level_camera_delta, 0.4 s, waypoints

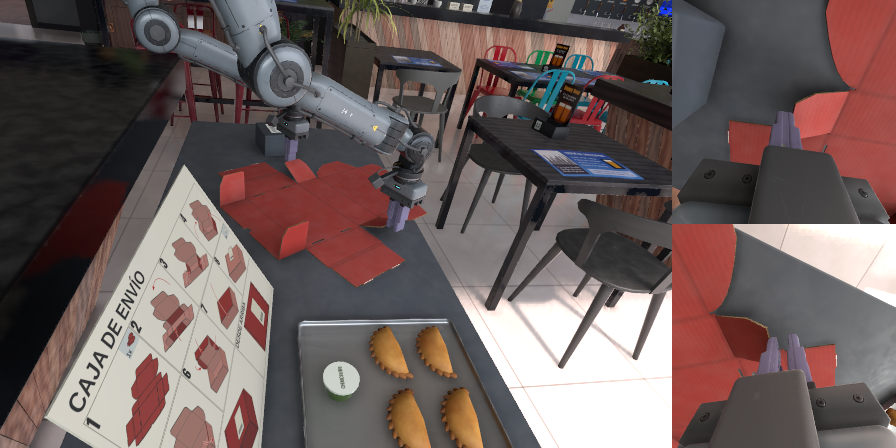R 209 517 814, 1 100 -1, 66 -1 -75, 13. L -78 518 1135, -1 100 1, 67 1 -74, 0. Base. Camera 566, 7 55 83, 99 -12 0

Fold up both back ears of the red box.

R513530485501500501501 L486529515499500499501 B500500500
